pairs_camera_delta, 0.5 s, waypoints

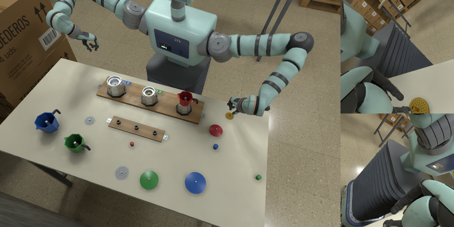R -396 -329 1030, -5 55 84, 96 -22 19, 6, tips 13 26 104, 13 52 106, 5 37 63. L 297 -14 963, -4 55 83, 34 79 -50, 6, tips 13 -26 104, 13 -52 106, 5 -37 63. Base. Camera 821, 4 -55 -83

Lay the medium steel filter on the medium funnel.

R: position x=+3 y=+40 z=-22 rotation rx=+0.0 ry=+1.6 rz=+2.3 grip=+1 thumb thumb_x=+0 thumb_y=-1 thumb_z=+0 index index_x=+0 index_y=+1 index_z=+0 middle middle_x=+0 middle_y=+0 middle_z=+0 | L: position x=-2 y=+12 z=+18 rotation rx=+0.4 ry=+0.2 rz=-0.1 grip=-1 thumb thumb_x=+0 thumb_y=+0 thumb_z=+0 index index_x=+0 index_y=+0 index_z=+0 middle middle_x=+0 middle_y=+0 middle_z=+0 | base forward=+0 left=+0 turn_left=+0.0
